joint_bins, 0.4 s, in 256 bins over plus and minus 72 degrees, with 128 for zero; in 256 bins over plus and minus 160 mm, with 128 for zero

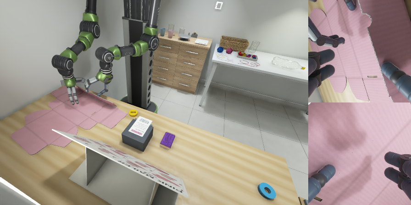R joints -14 20 60 -8 -93 -34, 584 -73 37, 29 32 -90, 60 68 43, 65, tips 0 -41 145, 12 41 146, -12 41 146. L joints -19 1 93 1 -93 -19, 522 33 100, 52 -41 -75, -58 47 -67, 62, tips 0 38 145, 12 -41 146, -12 -41 146. Torso joints 707. Base. Camera 1028 608 619, -72 -26 -64, -39 92 7

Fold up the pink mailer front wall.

128 128 128 128 128 128 174 128 128 128 128 128 128 128 128 128 142 121 146 127 110 115 130 128 131 128 128 128 128 128 128 128 128 128 128 128
